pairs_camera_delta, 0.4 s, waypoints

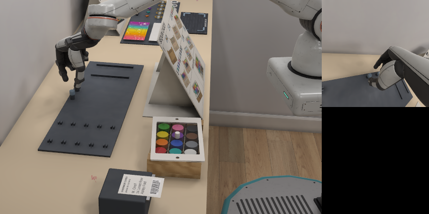R -293 -89 1754, -6 85 52, -70 -41 59, 24, tips 22 35 177, 22 98 178, 9 62 105, -14 57 94, -31 55 84. Base. Camera 859, 2 -87 -49

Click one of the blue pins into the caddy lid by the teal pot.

position x=+1 y=+27 z=+15 rotation rx=-0.5 ry=+0.1 rz=+0.0 grip=-1 thumb thumb_x=+0 thumb_y=+0 thumb_z=+0 index index_x=+1 index_y=+0 index_z=+0 middle middle_x=-1 middle_y=+0 middle_z=+0 little little_x=+0 little_y=+0 little_z=+0 | base forward=+0 left=+0 turn_left=+0.0
